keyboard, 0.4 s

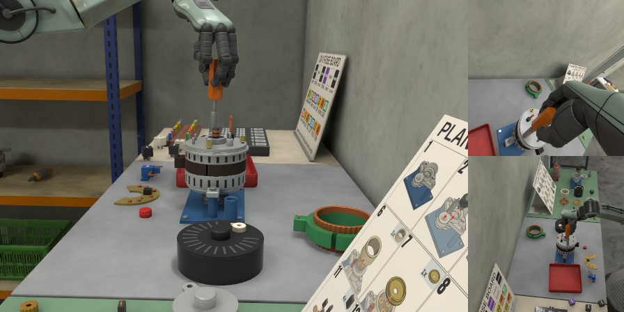R -39 67 905, 1 100 0, 59 0 -81, 22, tips 19 36 149, 31 78 151, 8 76 150, -13 48 80. Base. Camera 323, 0 25 97, 100 -2 0

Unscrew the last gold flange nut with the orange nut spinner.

> q26 x18 thumb 2 12 -5 index -2 -6 -3 middle 0 -7 -3 ring 0 0 -3
